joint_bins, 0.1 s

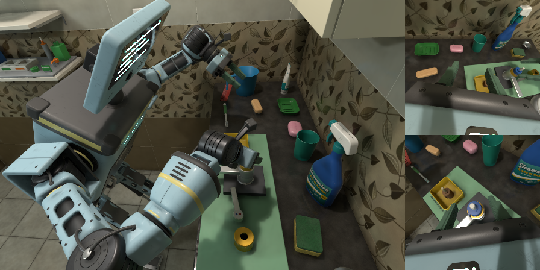R joints 133 38 -87 103 -82 53 5, 571 -36 149, 33 62 -71, 88 -47 0, 70. L joints 131 57 -60 127 72 -89 -124, 517 222 260, 77 -16 -61, -20 -98 0, 60. Torso joints 332. Base. Camera 572 -519 662, -21 72 -67, 97 22 -7

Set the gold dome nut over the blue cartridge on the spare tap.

130 128 130 127 131 131 127 162 128 128 128 128 128 128 128 140 128 128 128 128
